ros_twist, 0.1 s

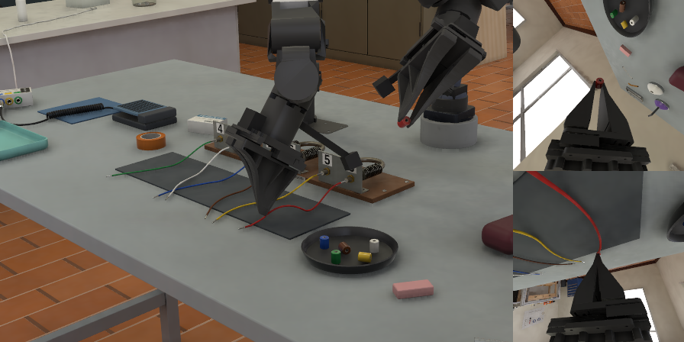R 482 -6 845, 53 -16 -83, 33 94 2, 0. L 408 178 990, 85 28 -45, -51 62 -59, 11. Camera 1302 758 1293, -68 -65 -33, -68 73 -4

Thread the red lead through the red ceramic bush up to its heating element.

right_twist: {linear: {x: -0.035, y: 0.019, z: 0.062}, angular: {x: 0.49, y: -0.05, z: 0.55}}
right_gripper: {position: 0.000}
left_twist: {linear: {x: 0.014, y: -0.023, z: -0.005}, angular: {x: -0.08, y: 0.03, z: -0.03}}
left_gripper: {position: 0.008}
